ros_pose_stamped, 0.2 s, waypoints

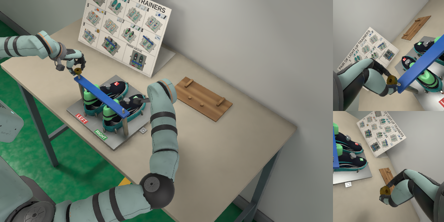R 638 -152 187, 0 0 -100, 87 50 0, 11, tips 13 23 104, 12 56 105, 5 38 53. L 550 208 181, 0 0 -100, -100 0 0, 13, tips 12 -22 104, 13 -56 105, 5 -38 53. Base. Camera 19 -735 1195, 47 44 -77, 69 -73 1
right_pose: {position: {x: 0.6384, y: -0.1521, z: 0.1871}, orientation: {x: 0.500, y: 0.866, z: -0.001, w: 0.000}}
right_gripper: {position: 0.0107}
right_thumb: {thumb_x: 0.0128, thumb_y: 0.0234, thumb_z: 0.1039}
right_index: {index_x: 0.0123, index_y: 0.0558, index_z: 0.1054}
right_middle: {middle_x: 0.0051, middle_y: 0.0376, middle_z: 0.0529}
left_pose: {position: {x: 0.5502, y: 0.2079, z: 0.1808}, orientation: {x: -0.709, y: 0.706, z: -0.001, w: 0.002}}
left_gripper: {position: 0.0126}
left_thumb: {thumb_x: 0.0124, thumb_y: -0.0216, thumb_z: 0.1041}
left_index: {index_x: 0.0134, index_y: -0.0556, index_z: 0.1051}
left_middle: {middle_x: 0.0052, middle_y: -0.0380, middle_z: 0.0530}
base: {forward: 0.0000, left: 0.0000, turn_left: 0.000}

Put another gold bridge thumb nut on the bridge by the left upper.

right_pose: {position: {x: 0.6383, y: -0.1521, z: 0.1873}, orientation: {x: 0.500, y: 0.866, z: -0.001, w: 0.000}}
right_gripper: {position: 0.0000}
right_thumb: {thumb_x: 0.0146, thumb_y: 0.0445, thumb_z: 0.0962}
right_index: {index_x: 0.0157, index_y: 0.0349, index_z: 0.0981}
right_middle: {middle_x: 0.0051, middle_y: 0.0376, middle_z: 0.0528}
left_pose: {position: {x: 0.5501, y: 0.2081, z: 0.1751}, orientation: {x: -0.709, y: 0.706, z: -0.001, w: 0.002}}
left_gripper: {position: 0.0000}
left_thumb: {thumb_x: 0.0139, thumb_y: -0.0349, thumb_z: 0.1004}
left_index: {index_x: 0.0141, index_y: -0.0435, index_z: 0.1017}
left_middle: {middle_x: 0.0052, middle_y: -0.0375, middle_z: 0.0536}
base: {forward: -0.0002, left: 0.0000, turn_left: 0.000}
